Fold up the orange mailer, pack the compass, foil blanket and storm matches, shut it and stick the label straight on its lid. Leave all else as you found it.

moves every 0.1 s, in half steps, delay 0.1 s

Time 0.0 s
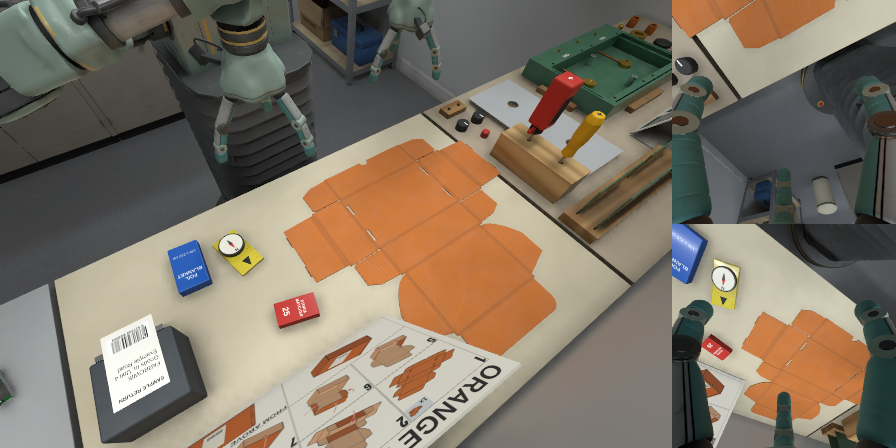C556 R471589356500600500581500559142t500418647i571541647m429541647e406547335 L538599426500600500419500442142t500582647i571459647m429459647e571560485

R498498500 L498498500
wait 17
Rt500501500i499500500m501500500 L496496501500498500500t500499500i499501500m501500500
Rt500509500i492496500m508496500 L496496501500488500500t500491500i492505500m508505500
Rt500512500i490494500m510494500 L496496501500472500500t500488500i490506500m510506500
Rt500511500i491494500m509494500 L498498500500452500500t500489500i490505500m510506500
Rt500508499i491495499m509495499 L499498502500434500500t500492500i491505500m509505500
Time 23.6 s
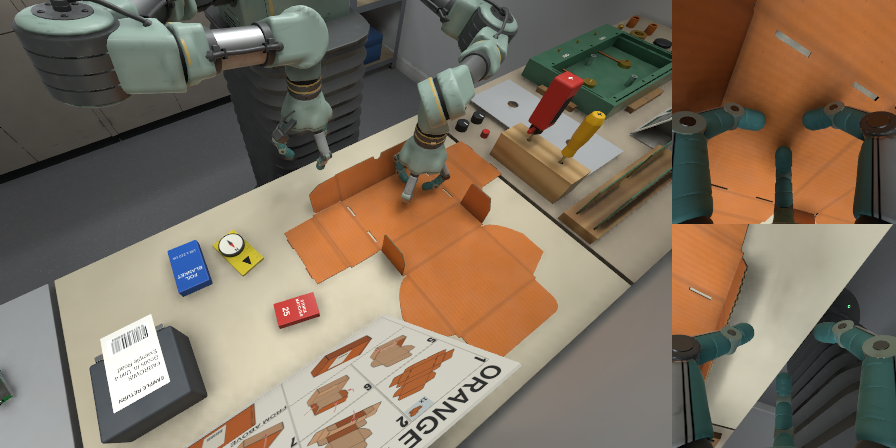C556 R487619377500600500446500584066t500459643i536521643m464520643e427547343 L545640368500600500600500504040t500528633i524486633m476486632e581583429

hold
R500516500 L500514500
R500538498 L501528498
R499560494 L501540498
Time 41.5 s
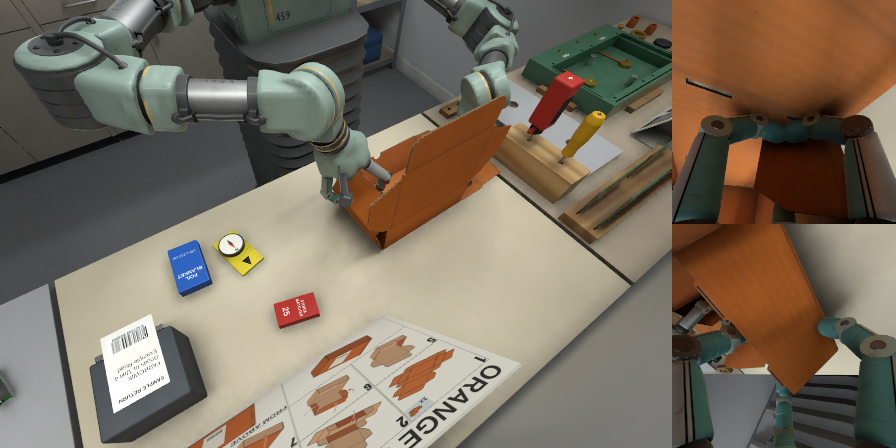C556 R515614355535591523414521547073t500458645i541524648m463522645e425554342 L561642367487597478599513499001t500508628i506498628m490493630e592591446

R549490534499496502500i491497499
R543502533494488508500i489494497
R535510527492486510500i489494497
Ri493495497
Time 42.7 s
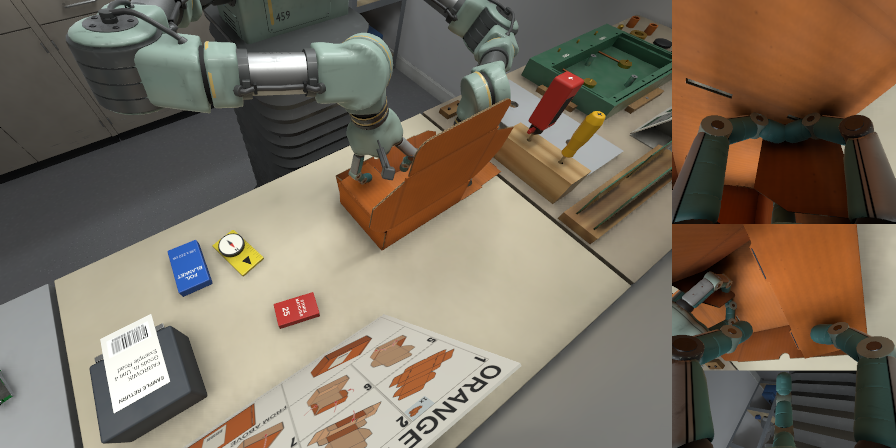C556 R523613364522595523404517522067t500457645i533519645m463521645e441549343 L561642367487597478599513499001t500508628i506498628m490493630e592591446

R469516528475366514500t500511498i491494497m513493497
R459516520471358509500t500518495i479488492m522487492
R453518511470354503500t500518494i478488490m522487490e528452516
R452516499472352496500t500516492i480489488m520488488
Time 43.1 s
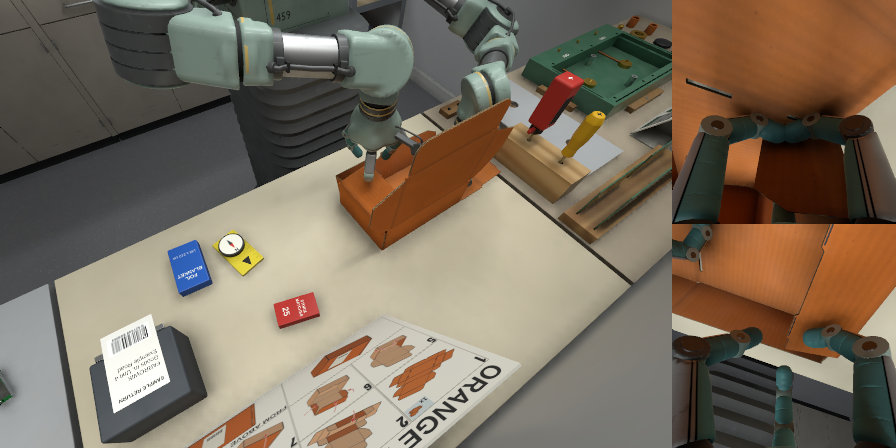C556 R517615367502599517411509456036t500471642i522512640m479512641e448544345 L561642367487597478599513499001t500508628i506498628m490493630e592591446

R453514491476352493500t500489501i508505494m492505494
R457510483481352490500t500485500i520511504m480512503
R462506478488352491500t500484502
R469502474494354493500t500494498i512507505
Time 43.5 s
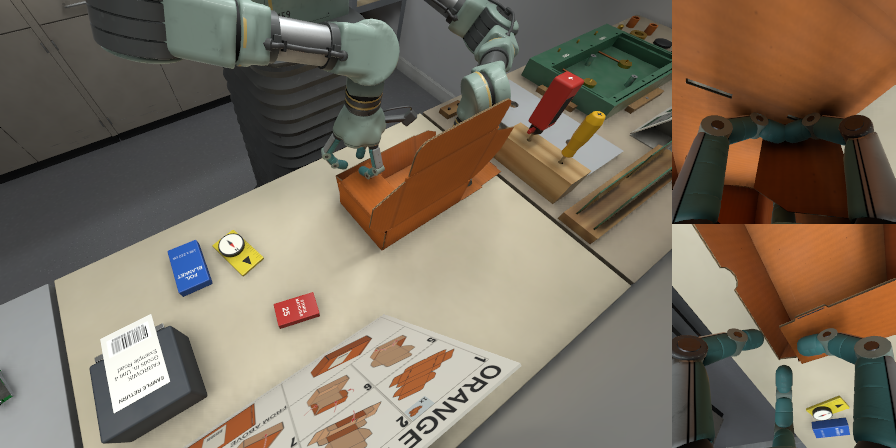C556 R510618365498600502473502404043t500467640i524514635m476514636e447538347 L561642367487597478599513499001t500508628i506498628m490493630e591591446

R476502475492362494500t500499498i505503501m496502500
R476512485476402485500t500501497i503502500
R478522501458444469500i502502500
R484528510450478454500t500500499i502501500
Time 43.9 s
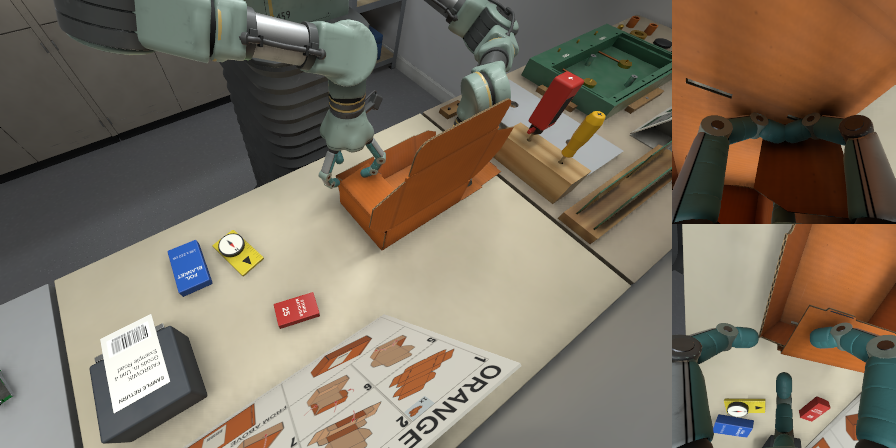C556 R506619361505600494541492409056t500465637i531518637m469518637e441535346 L561642367487597478599513499001t500508628i506498628m490493630e591591446

R494532512451492450500e480518492
R503530512463498455500t500499501i500498501
R509526512480500468500
R519522504493500479500i500495502
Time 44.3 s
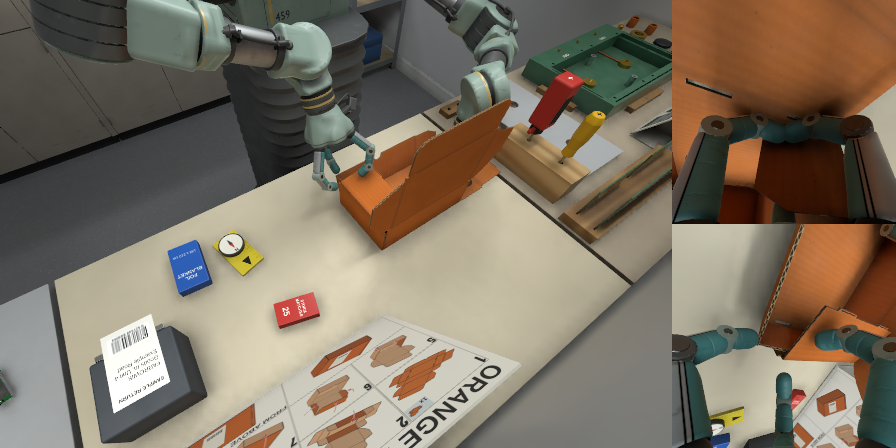C556 R505623362534589469539456419058t500464637i530524636m469518637e435538345 L561642367487597478599513499001t500508628i506498628m490493630e591591446

R531522491503498487500i501495502
R537522483507498494500i504492503
R538522479509498502500i507493504
R534522478510500508500t500503499i508496506
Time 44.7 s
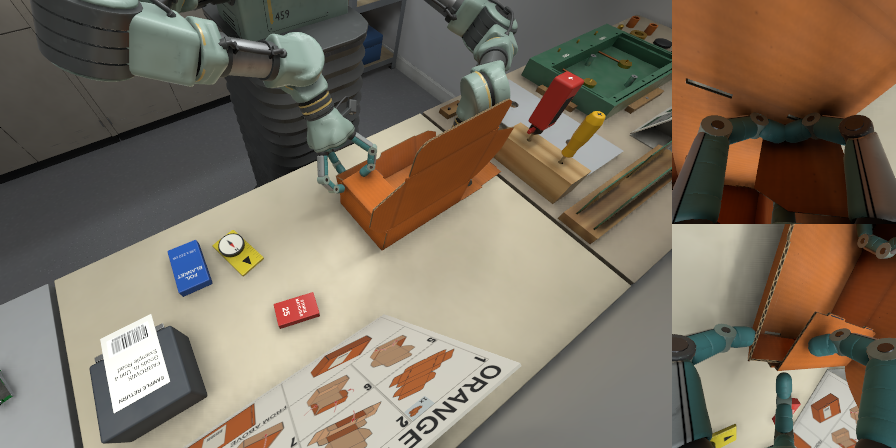C556 R509624361540587471537455419055t500461638i527517635m469518637e434541344 L561642367488597478599512499001t500508628i506498628m490493630e591591446

R528522481513500511500i508498505
R518516490515500513500t500503499
R511518495518500514500i503501502
R507524494518502516500t500505498i492499498m507497498
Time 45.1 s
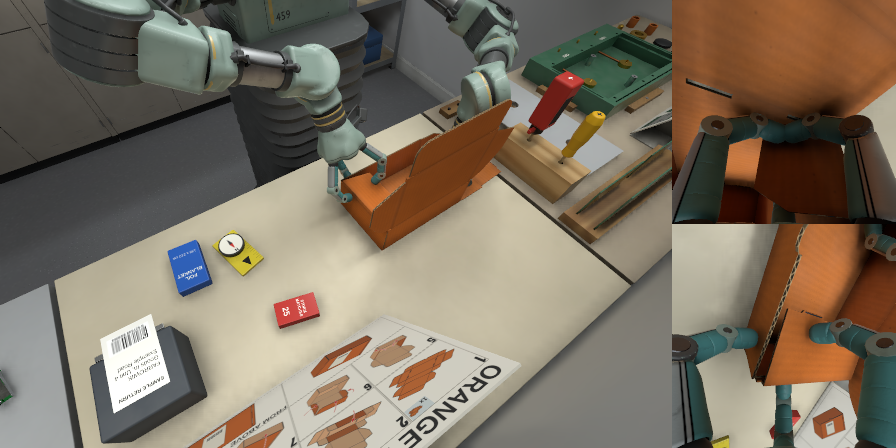C556 R513627359535591478541464416058t500465637i535515639m467518637e437542344 L561642367487597478599513499001t500508628i506498628m490493630e591591446

R504530493517502519500i490499497m508496498
R501534494517502519500i490499497
R497536495515500519500m508497499
R495532495514500515500t500502500m508497498
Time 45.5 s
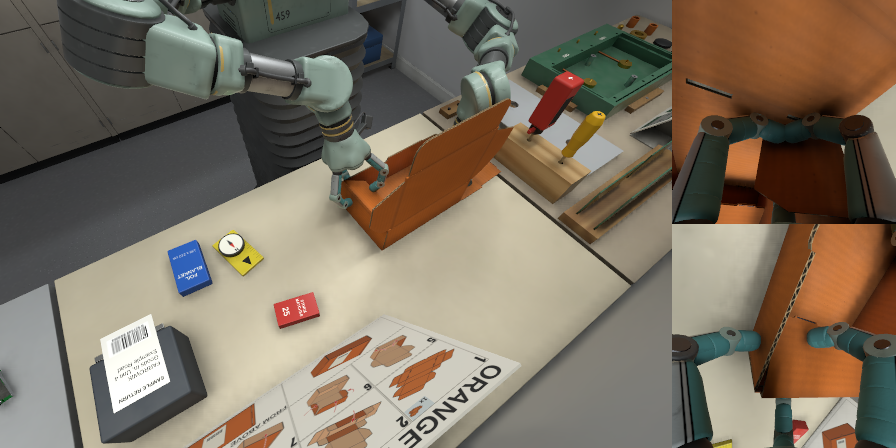C556 R512631359527595485543474413050t500468635i529516637m470517636e439543344 L561642367487597478599513499001t500508628i506498628m490493630e591591446

R493526497513500511500t500503500i496497499
R491520498512500509500i497496499m506498498
R489514498512500507500t500504498i496495497m506497497
R489512498510502508500t500504497i495496496m506497496
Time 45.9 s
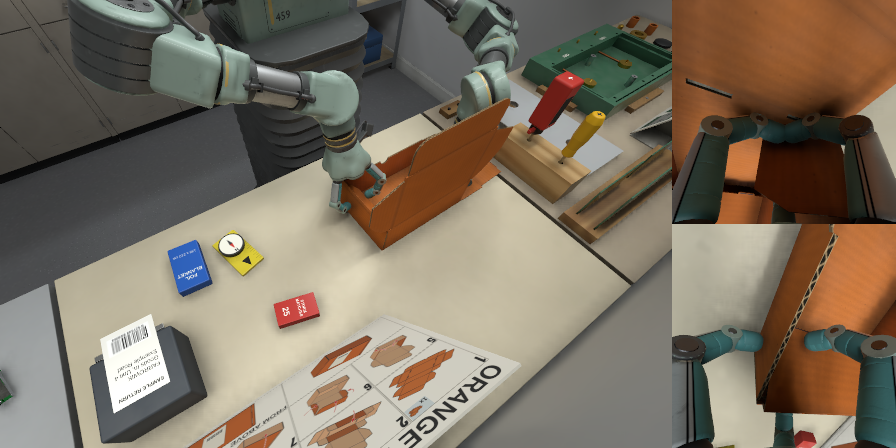C556 R511635359520598493546484412043t500470635i526514636m475515635e440545344 L561642367487597478599513499001t500508628i506498628m490493630e591591446

R490508500508502506500t500505495i492495493m507496494
R490506500505502505500t500511496i487493492m511493494
R490504500t500510497i487493493m511494495
R488502501502500501500t500509498m510494496
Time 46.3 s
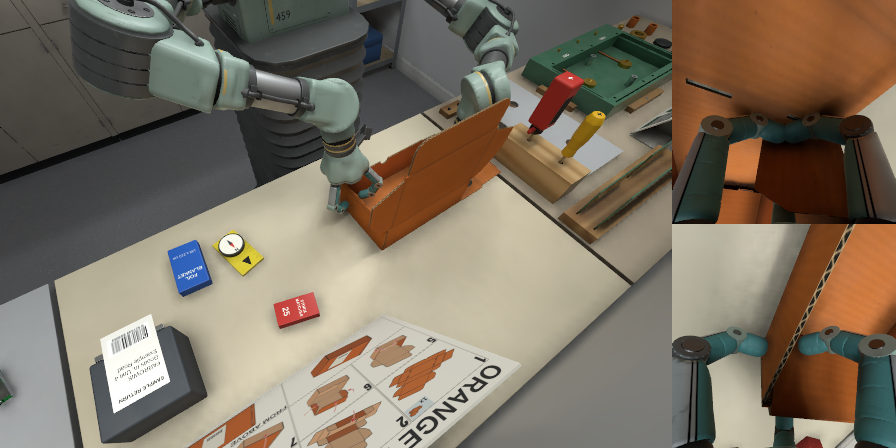C556 R509637359517598496545488412031t500476632i521509631m480512631e439546344 L561642367487597478599513499001t500508628i506498628m490493630e592591446

R488502501t500508497m510494495
R486502501i489496495m510494495
R484502502i488496494m510494494 Lt500489494i484508487
R486502501t500506497i487495493 L499532502t500491495i487507490m518511486
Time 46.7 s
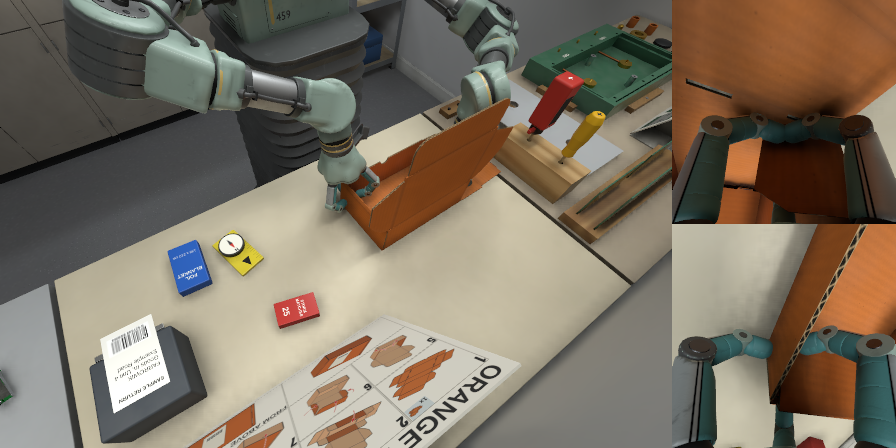C556 R508637359517598496546489412027t500480631i522509632m483511631e438546343 L561642367487597478599513499001t500508628i506498628m490493630e591591446

Rt500505497i485494491m509495494 L499528502t500500501i497501498m508506494
Ri484494490m509495494 L499506502t500509504i508494504m497499501
Rt500504497i483493489m509495494 L500474502t500512505i512492505m493497502
Rt500505497m510495494 L500442502t500514506i514491506m492496503
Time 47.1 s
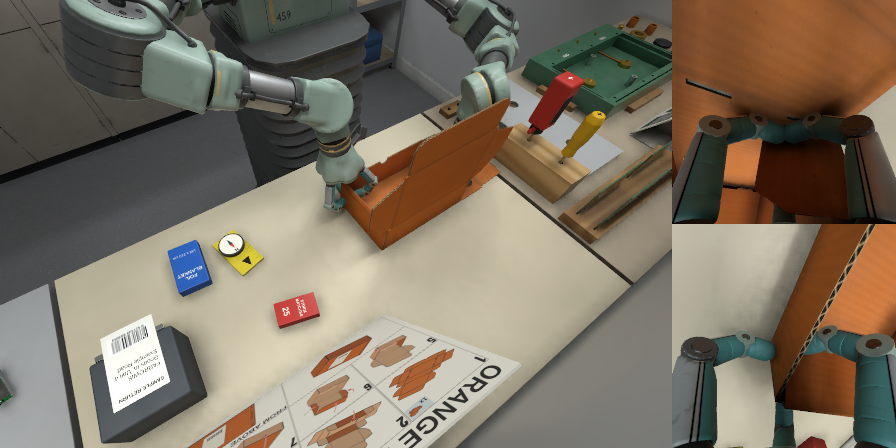C556 R507637359517598497546489412023t500482630i521508631m484509630e437545343 L561642367487597479599513499009t500512629i509494629m487492631e592590445

Ri483494489 L500416502t500513505i512493505m494497502
Rt500506497m511495494 L497400505t500504501i504498501m498499501
Ri483494489m512495493 L495396505t500497500i499500500m501500500
Rt500507496m512494492 L484404493t500492499i495503499m505503500
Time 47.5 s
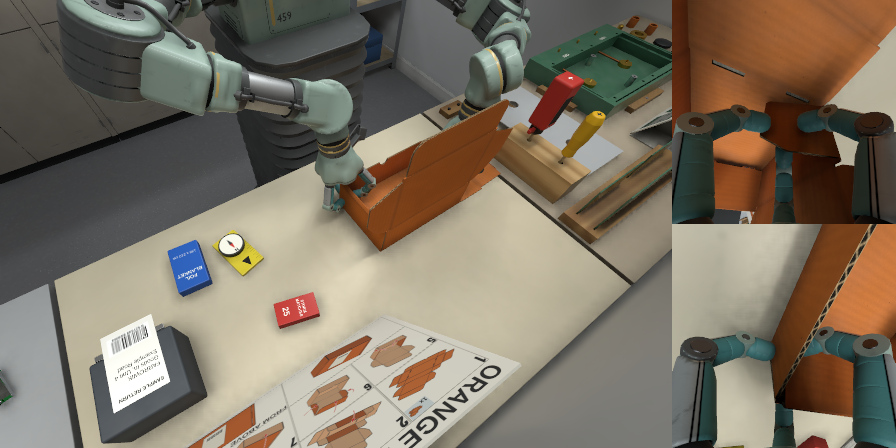C556 R506637359517598497546489412022t500482630i519507631m484509630e437545343 L561630367487597479599513499028t500523633i520489633m482490633e593584445

Ri483494489m513494492 L466418477498500500500
Rt500507495i483494488m514493491 L439442461497498503500t500500499i496503500m504503500
Rt500508495 L418464447495496503500t500503500i496503500m505503500
Ri482494487m515492490 L403480436495496503500i496502500m505503500
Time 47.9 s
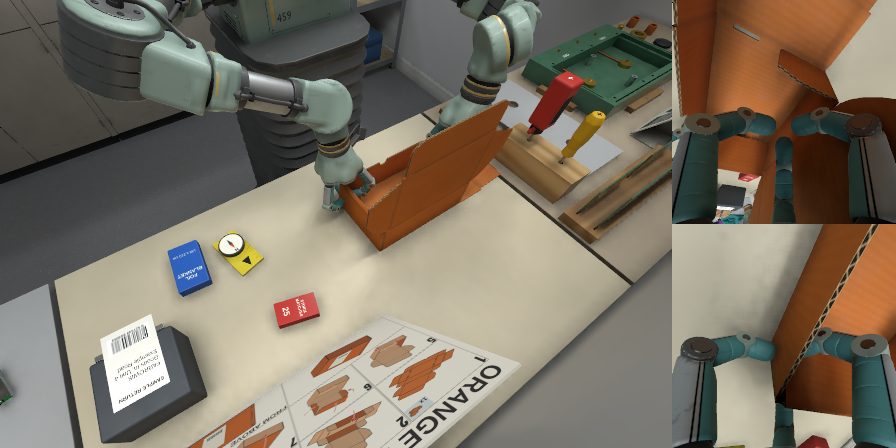C556 R506637359517599496545489412021t500483630i518506630m484510630e437545343 L553617362487597477599513499016t500518632i514492633m487493633e591576437

Rt500509494m516492489 L395490430495496503500i495502500m505503500
L393494428493496504500i495502500m505503500
L393496428492494502500i496503500m505503500e417514425
L393498430492494502500i496503500m505503500
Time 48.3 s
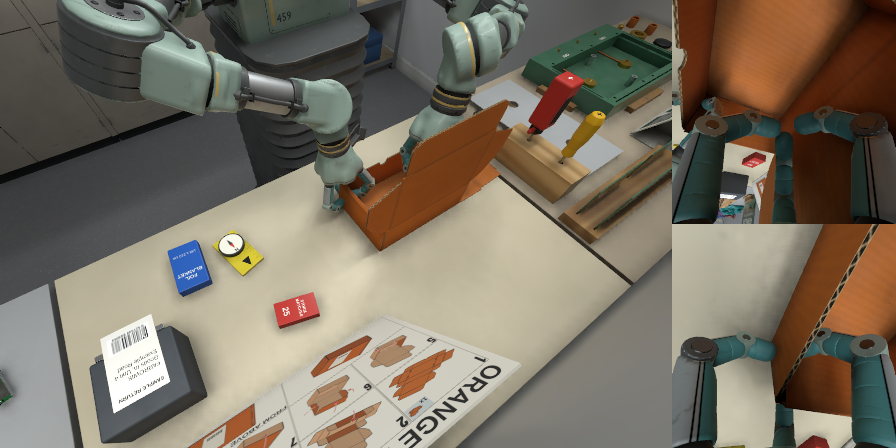C556 R506637359517599496545489412020t500483630i517506630m484510630e437545343 L536616350486595474599515501009t500519633i509495633m493496633e579576425

Ri482495487 L396502432492494502500i496503500m503502499
L413510442493496504500t500498500m501500499
L435516458t500493497i493503494m507503494
L462516476t500495500i496501499m502500499
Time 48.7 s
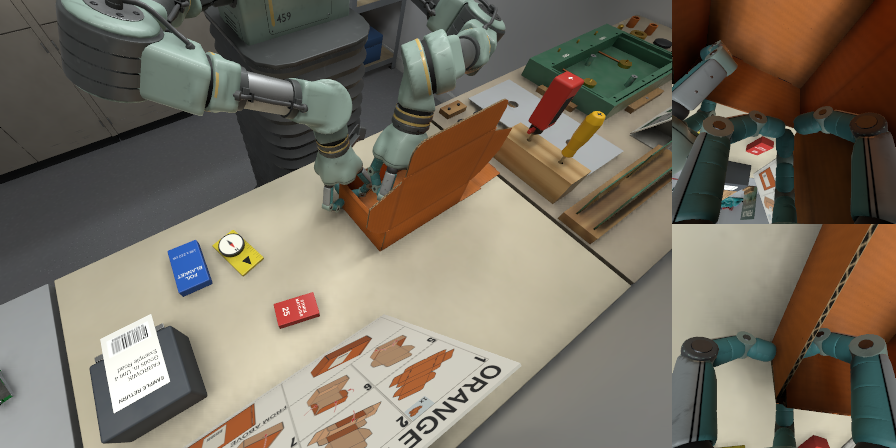C556 R506637359517599496545489412019t500483630i517506630m485510630e437545343 L521618339485594471599517503005t500517632i507497633m494498633e566578415

Rm515491489 L481510490t500494500
L494504499498498500500
Lt500495500i497501499
Ri483496488 Lt500495501
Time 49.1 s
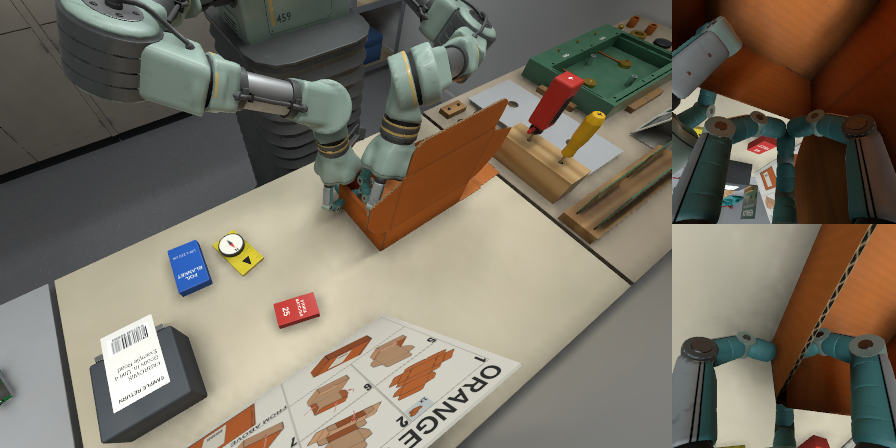C556 R506637359517599496545489412019t500483630i517506630m484510630e437545343 L519619338485594470598517504001t500512632i506497634m494498634e564579414

Lt500495500
Lt500495500
Rm515490489 Lt500498498i495503497m505502497
L503498503t500497498i494504496m506503496
Lm506503496
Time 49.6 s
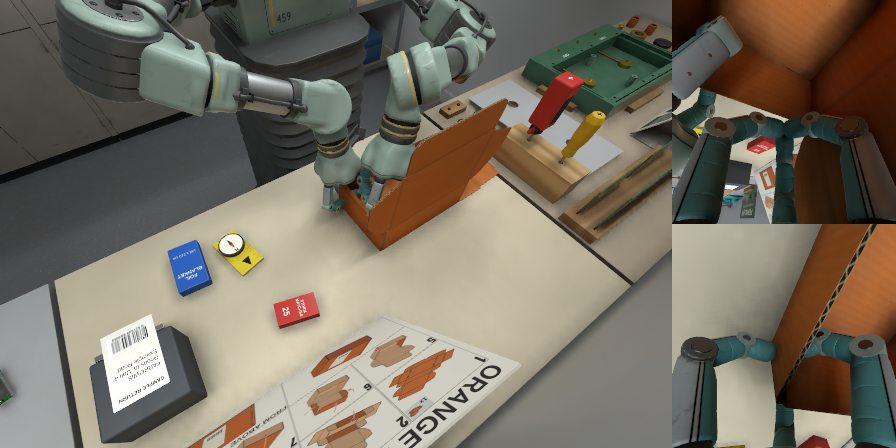C556 R506637359517599496545489412019t500483629i516506630m484510630e437545343 L519619338485594469598517504000t500508633i506496635m493497634e564579414

Rt500507496i485498490m513492491 Lt500497498
Rt500508495i483497488m515491489
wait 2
L497510503i495503496e495502497
L492524502e496504499
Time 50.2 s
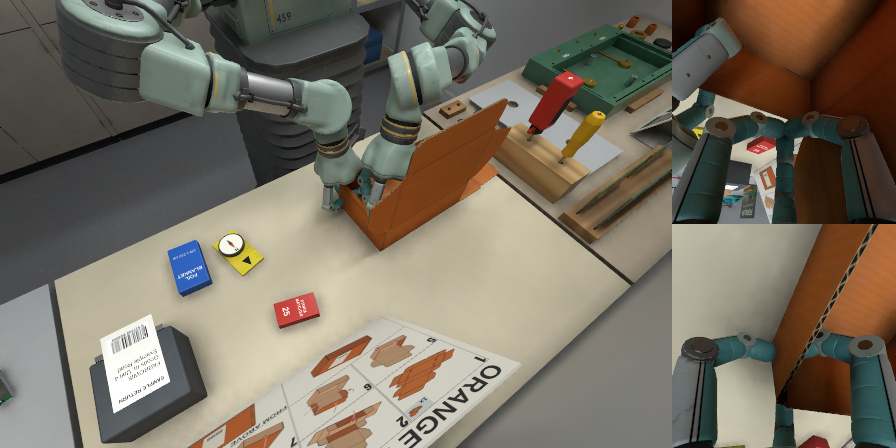C556 R506637359517599497545489412019t500484629i516506630m484510630e437545343 L519619338485594469598517504000t500508633i506497634m493498634e564579414

L492536502e496510501
R500500502 L495540503m505502496e494518501
R500502502 L499540502
R502506501 L501548504t500498499i497503498
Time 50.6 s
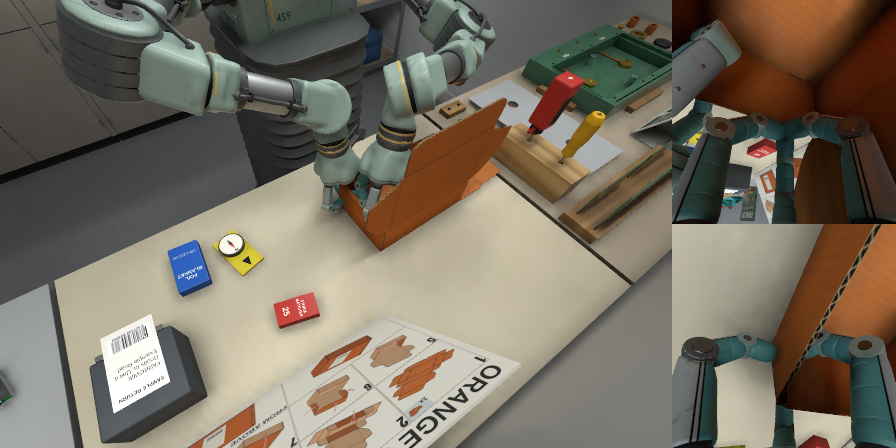C556 R506637359517599496545489412017t500484629i514506630m484509630e437545343 L518623338485594469598517504000t500508632i505496632m493497634e564580415

R502508501i487497490m516491488 L502550501
R504508501i494498496m516490488 L502550501t500499500i499504499m506502498
Rt500504498 L502548501m506502498
R506506501t500503499i495499498m514493491
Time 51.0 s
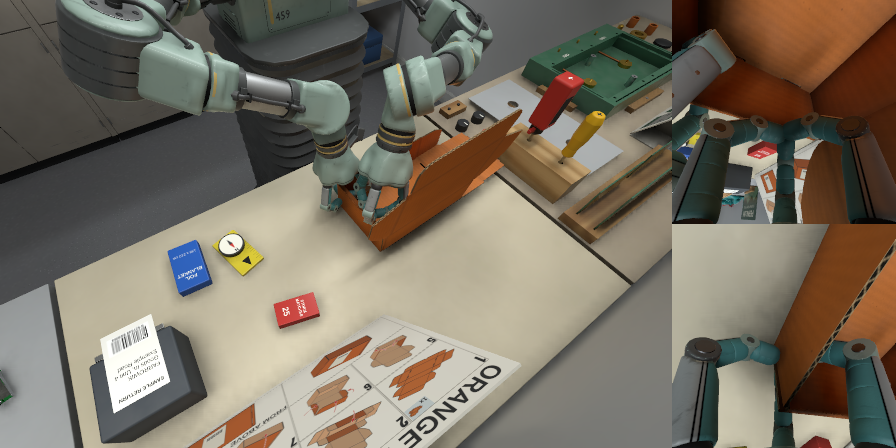C556 R505638359517598496545489411011t500487627i509505626m484508629e437546343 L518624338484593468598518503000t500507631i503495631m492497632e564581415

Rt500501500i498501500m512495493 Li500504500m505502498
R506504501t500500501i499501501m508496496 Lt500500501
R506502501t500500501i500501500m503499499
R506494501500498500500t500499500m499501501
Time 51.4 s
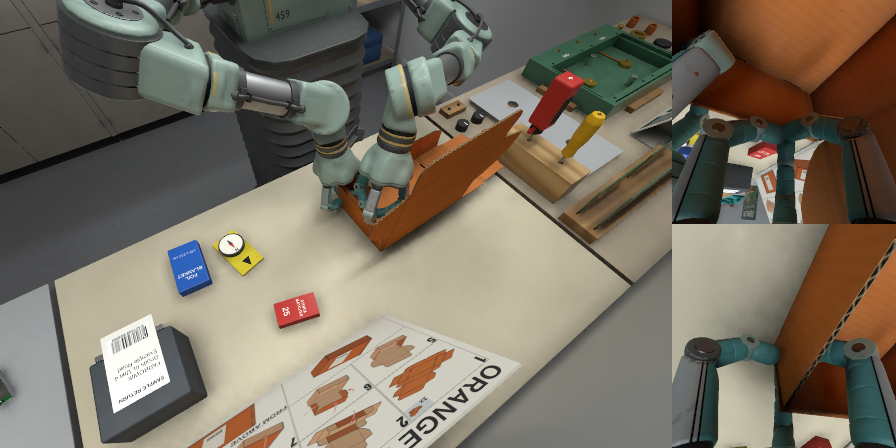C556 R505638359517599496545489411011t500487627i509505626m485508629e437546343 L518624338483594469598519503000t500507630i503495630m491497632e564581415

R506474499493492497500t500498499i501501499m498502500 Li501504500m505503499
R505452497486484495500m499502500 Li501505501
R504432493478474493500 Li502505501
R503424493471468490500t500500506i503501507m498503503
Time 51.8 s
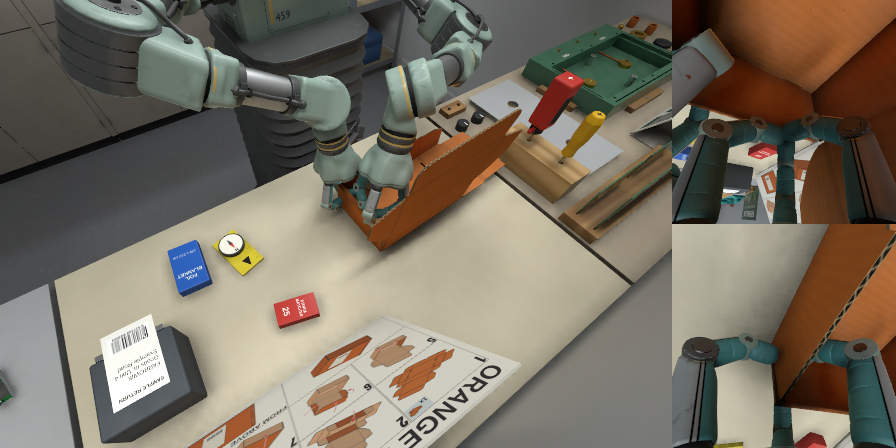C556 R506634359519598493550484415016t500485627i510506626m481509630e436542344 L518624338483594469598519503000t500507630i503495629m491497631e564581415

R502428491469466491500t500496506 Lt500501502m504503500
R502436491471470490500t500497504i501500506
R503456493480480494500i497499502
R503474495i496498500m500501500 Li503504501
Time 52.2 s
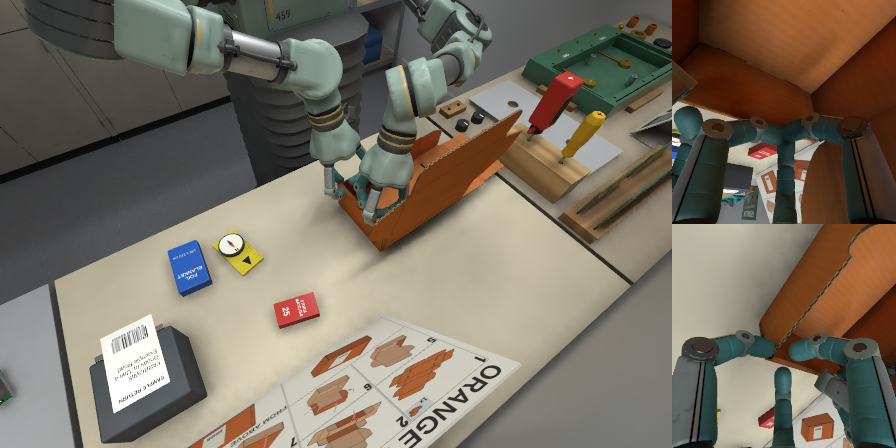C556 R506622358526595481562468428023t500480634i512507633m479512633e433533346 L518624338483594469598519503000t500508631i502495629m491498631e564581415

R501492498498496499500i495497500 Lm504502500
R501500498500498500500i495497500
R500504498i496497500e502498501 Lt500499500
R500508498t500503498i496498497m504498498
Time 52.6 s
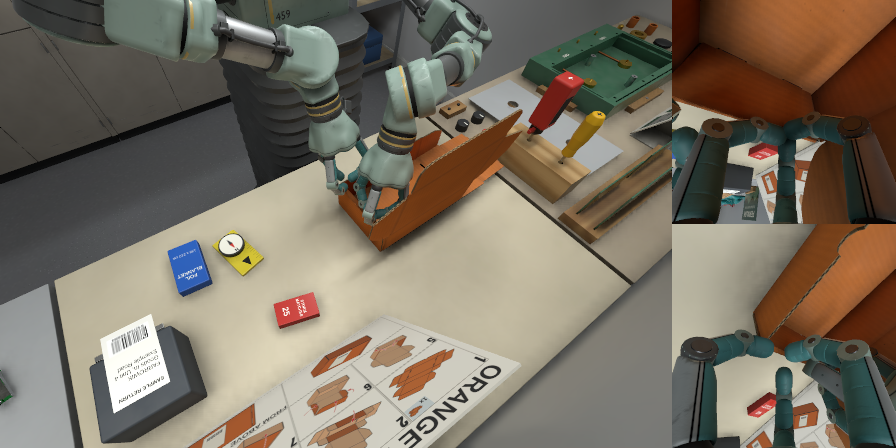C556 R507621357528594479564466431019t500480633i508504633m479512633e433532346 L518624338483594469598519503000t500508631i502495629m491498631e564581415

R500510498t500510494i489494490m513492492
R500514500t500505500i498499500m504498500 Li504504502
R500522500t500503502m502499502 Lm503502500
R500532500t500501503m500500504
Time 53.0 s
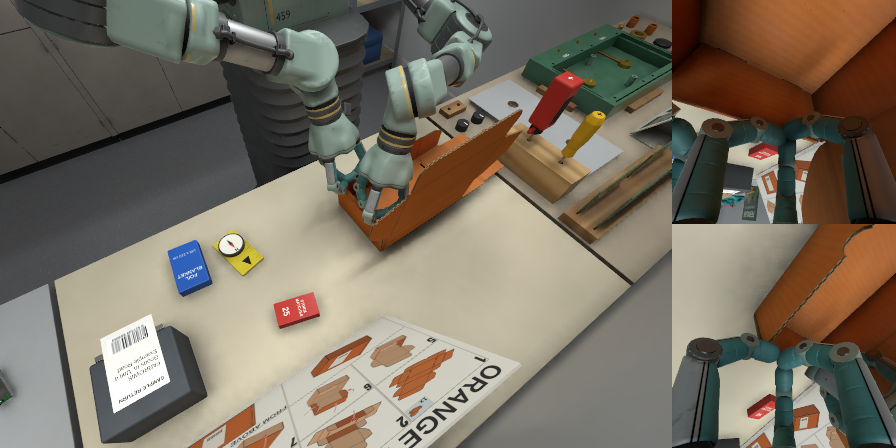C556 R506622357527594479564466431004t500487631i501501629m486508630e434533346 L518624338483594469598519503000t500508631i502495629m490498631e564581415

R501536498t500503502m502498502
R503540495m504498500
R502536491m504497500 Lt500496498i500505499m508503497
R502534489t500492506i511503501m501499500 L500540498t500492496i496507496m512506494
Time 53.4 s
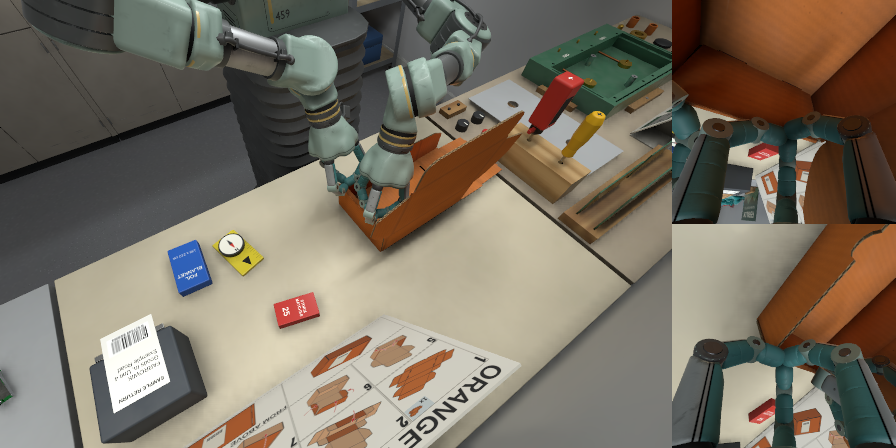C556 R506624359528594479564466431004t500492627i502505632m486509632e435535345 L518624339483594469598519503000t500509631i502496628m490499630e564581415

R501520487t500490507 L499526496t500496498i499504499m508504497
R501502487t500489509m501498501 L499510496t500502500i507500502m501499500
R500482490t500488510 L499490496t500507501i513497504m495495502
R500468492t500488511m501499502 L498474499i513496504
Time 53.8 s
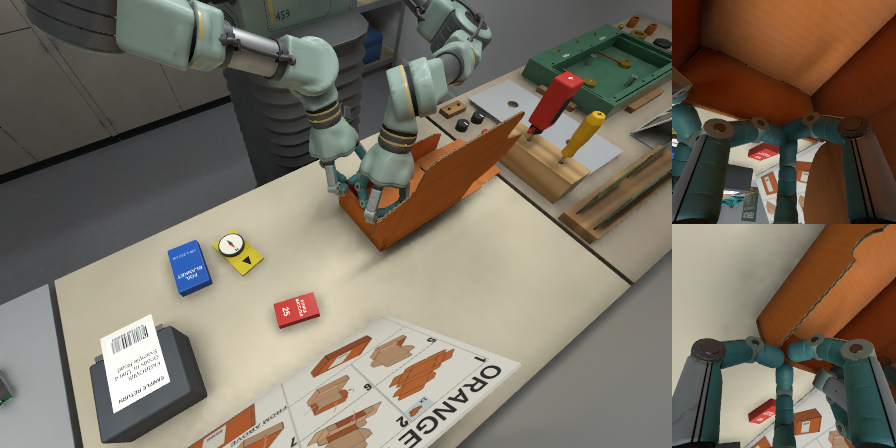C556 R506624358527594479564466431010t500490626i511507633m487508631e435534346 L518624338483594470598519503000t500509631i502496629m490499630e564581415

R499472496t500489510 L497472503t500505501i514496505m496495502
L495474505i509496504m499497501
R497490507m500500499 Li502499501
Rt500498502 Li498500500
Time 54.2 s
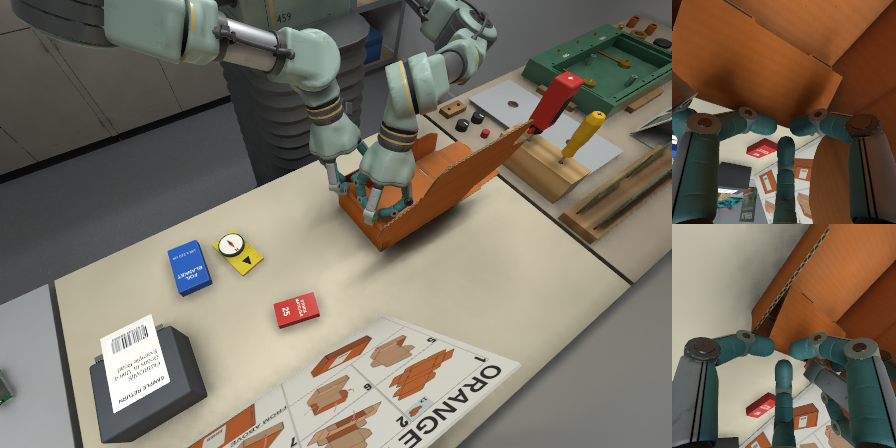C556 R507621356527594480564467431017t500480636i513507633m487507633e433531346 L518622337485594470598517504016t500515632i516492633m486494632e564578414

Rt500500501 Li497501499m500499500
Rt500502499 Li497501499m501499500
Rt500503498 Li498501500
Rt500503497
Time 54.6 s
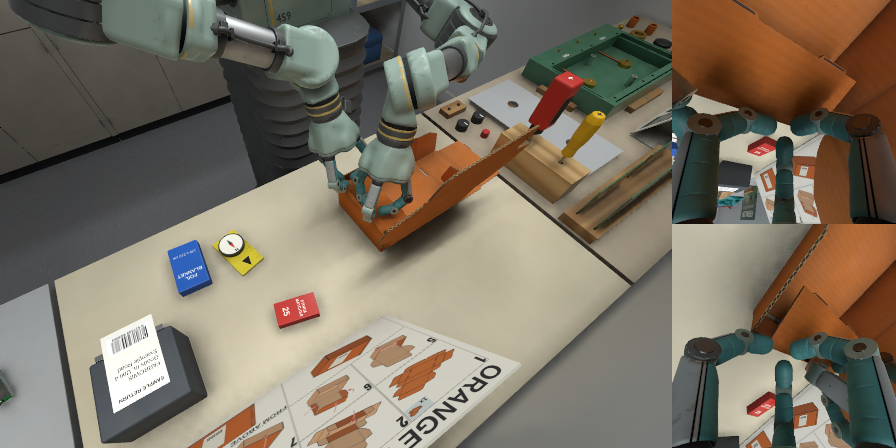C556 R507620357527594480564466431017t500480637i513507633m487507632e433531347 L518621338485594469598517504015t500516632i514492632m487492633e564578414

R501500504t500504497
Rt500503497
hold
Rt500501499 Lt500499500
hold
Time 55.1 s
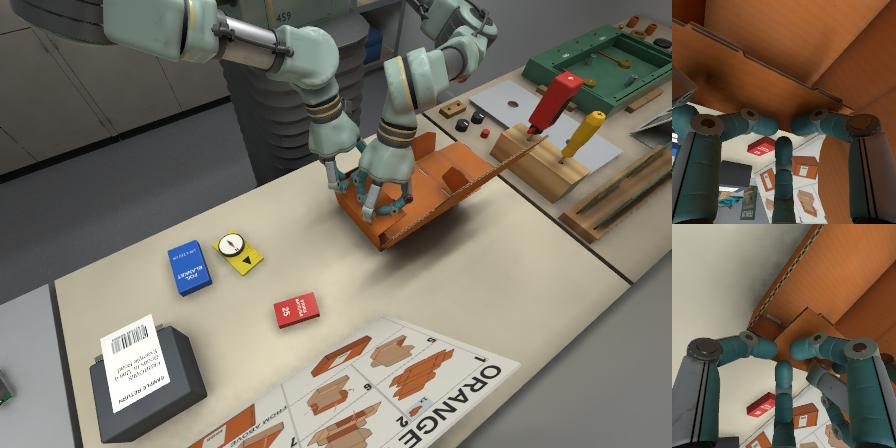C556 R507620357528594480564466431014t500484633i513507633m487507632e433531346 L518621338485594469598517504014t500515632i513493633m487492632e564578414

Lt500499501
hold
L508492508
L523480517
L547470532501504498500t500502500i501499500m499500500
L571464549505510495500
R501494504t500493500i507504500m493504501 L591468563508520492500t500504499i503498500m497498500
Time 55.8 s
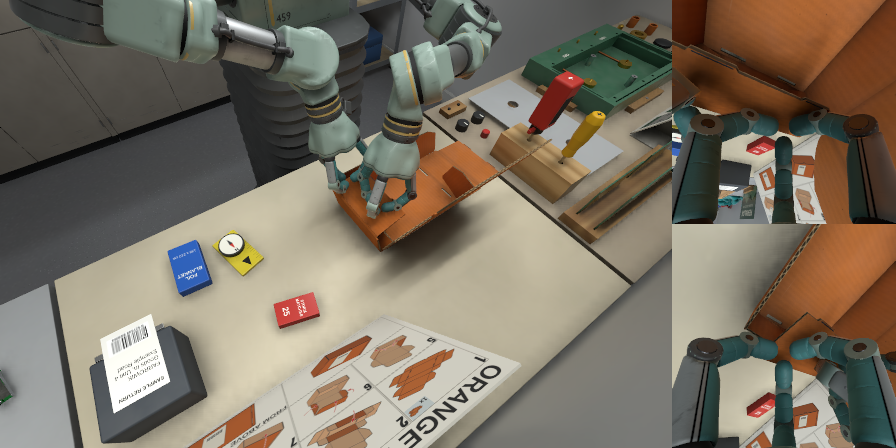C556 R507621357528594480564466431014t500484633i513507633m487507632e433531346 L521619340485594470599517504014t500515633i513493633m487492632e567577416

R501488504500502502500t500491500m493504500 L602478569514528489500
R501486506505506505500t500491500 L607488572517536486500t500505500i505497500m495497500
R499488506509510510500t500494500i505503500m495503500 L609496573521540483500
R498490509513514513500t500495500i506503500m495503500 L609500573521542483500t500505500i505497500m495497500
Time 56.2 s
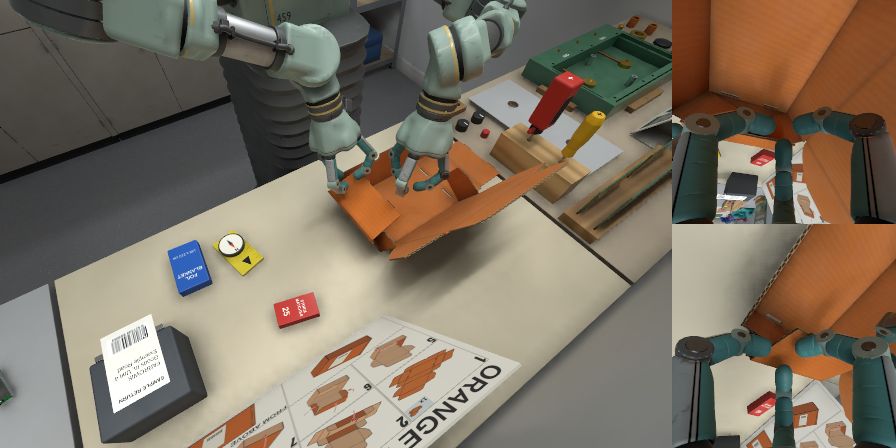C556 R507619357526594480564467430028t500477633i519511633m481511632e433530347 L537615350487597477599511491021t500519632i516491633m484490632e579571423

R498490509513516513500t500495500i506504499m494504500 L610502575521542483500t500504500
R498490509513516513500t500496500i505503500m495503500 L608506573521542483500t500505500i504498500m496498500
R498492509516516515500t500496500i505503500m495503500 L601512571521540483500
R498494509516516515500t500495503i505503503m495503503 L584518559517534484500t500503500i503499500m497499500
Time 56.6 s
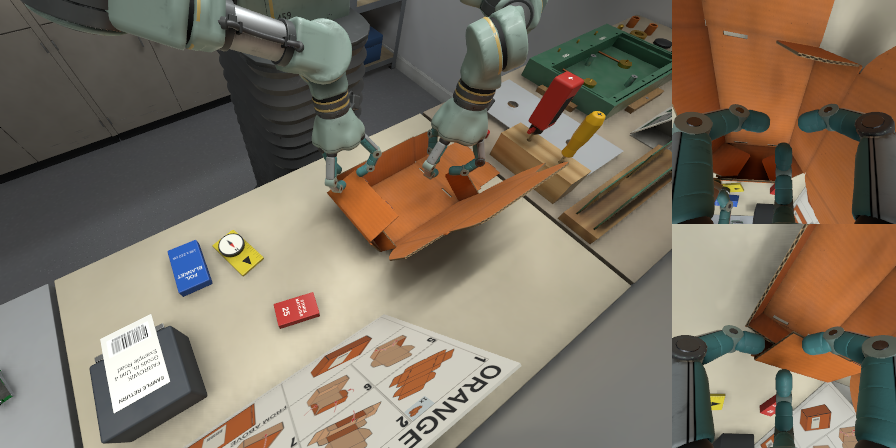C556 R506618358517598486559479422042t500470633i525515632m475514633e437528348 L557616363494600493594503466033t500525633i521488633m479487632e589562433

R498496509516518517500t500496502 L559528542512524489500
R498498509516518517500t500496504i504502504m496502504 L535528525507514494500i501499500
R496498509516518517500m497502503 L515520513
R496498509513516513500i503501503m497502503 L505508505501502498500
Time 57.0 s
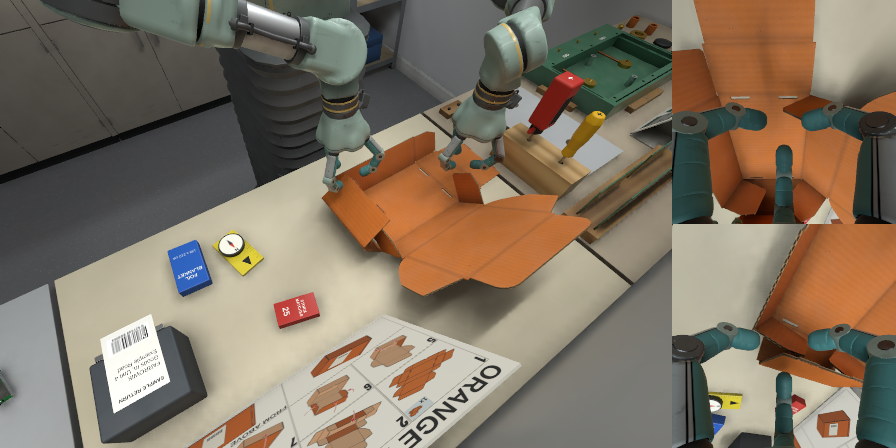C556 R506618360507600494552492415053t500465636i530517636m470517636e440529348 L567621370499600500589500454038t500527633i523487633m477487633e592562437

R497500507511512510500t500499501
R497502505506508507500
hold
hold
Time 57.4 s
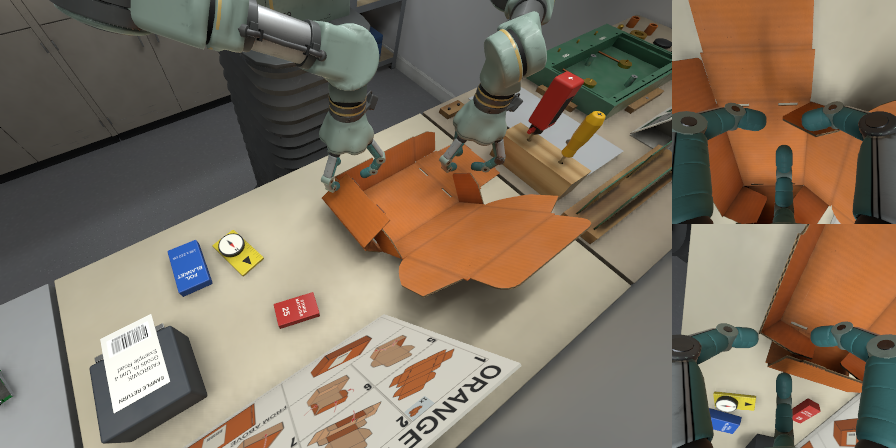C556 R505618360501600500547499412058t500464638i532518638m468519638e442530348 L567621370500600500588500453038t500527633i523486633m477487633e592562437

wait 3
L497498503
R497496503 L494498501
hold
R496496501
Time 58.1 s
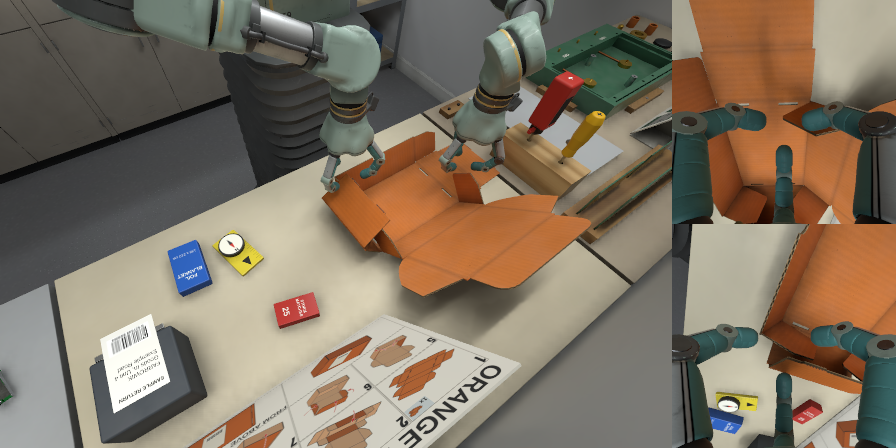C556 R505618361500600500547500411058t500464638i533518638m468519638e442529348 L567621370500600500589500454038t500527633i523486633m477487633e592562436

hold
hold
hold
R509486504t500502499i496498495m504498495 L501486498
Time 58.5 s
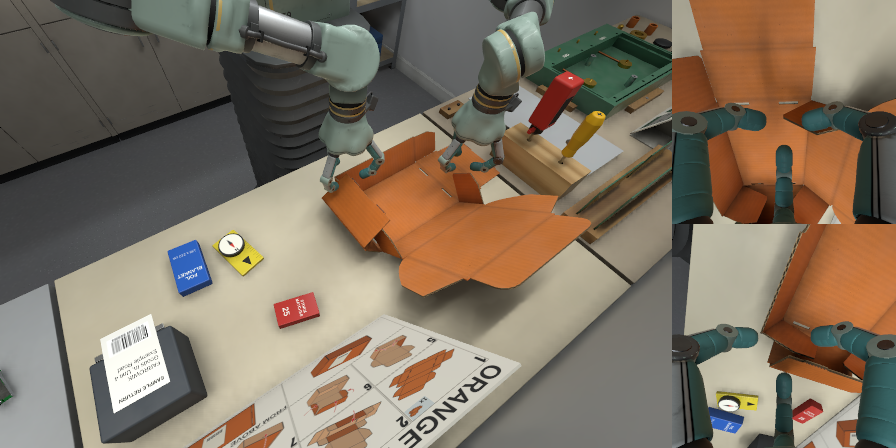C556 R505618360500600500547500411058t500464638i533518638m468519638e442529348 L567621370500600500589500453038t500527633i523486633m477487633e592562436

R524474505t500506495i495498494m505497494 L504476493500498500500
R552468502t500505495i495498495 L510480481500496500500
R573470497t500507496i496498498m504497498 L514496474500494500500
R595480492t500506499i496498500m504498500 L516522472500494500500
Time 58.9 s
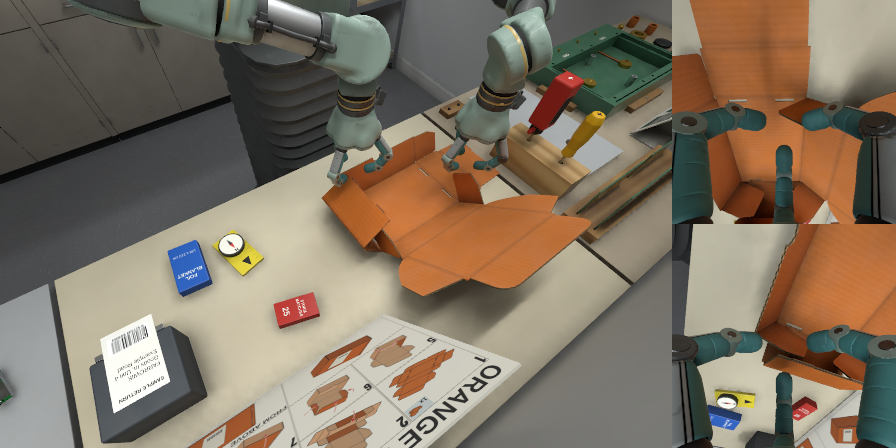C556 R512614360500600500546500411046t500470633i527516633m473516633e447528350 L568619367500600500589500455038t500527633i523486633m477487633e590560435

R604490490t500506500i496497500m504497500 L515542476500494500500
R599506491t500504500i496497500m505497500 L509552486
R585522493t500503500i495497500m505497500 L503548493t500495500i496502500m504502500
R561548496t500504499i497498498m503498498 L495536497t500494500i495503500
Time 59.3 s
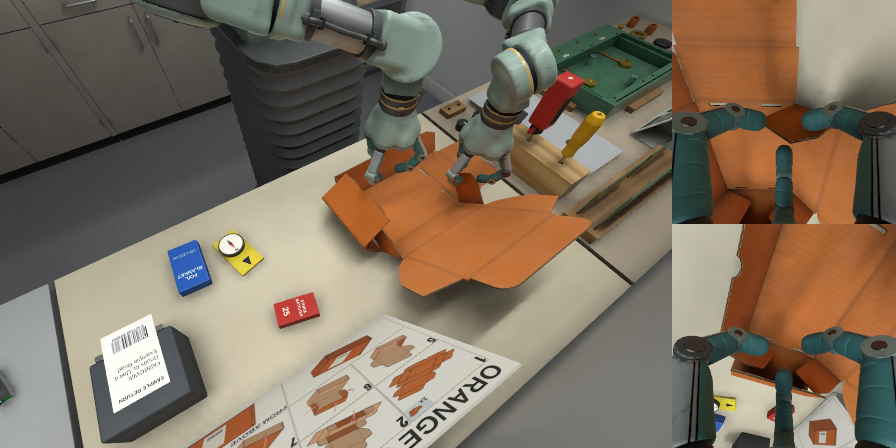C556 R526614358500600500546500411035t500476633i523513633m477513633e458530353 L570626364500600501590501457038t500527633i523486633m477487633e588563432

R538570497t500501500i498499500m502499500 L491522498m504502500
R518592498t500502498i495497497m505497497 Lt500497500i495503500m504502500
R506600499t500498500i500500501m500500501 L494502499t500498500m504502500
R500592500t500499501i500500501 Lt500497500m504502500
